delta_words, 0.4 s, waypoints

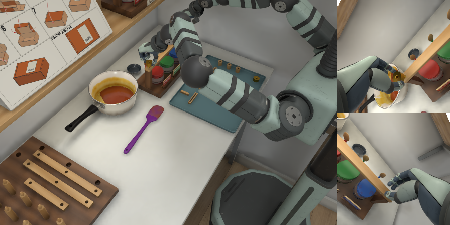R 84 800 1175, 1 100 1, -86 0 52, 12, tips 13 28 104, 20 52 105, 5 52 105, -8 34 56. L -52 801 956, 0 100 0, 86 0 -51, 13, tips 13 -21 104, 13 -55 105, 5 -38 52, -8 -35 47. Base. Camera 971, 3 76 65, 100 -3 0

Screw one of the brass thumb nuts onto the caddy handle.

R right 0t500500500i500500501m500500500r500500501 L right 1 down 2 tipaway 0 close 13t501489497i502509498m500500500r500500500 B500500500
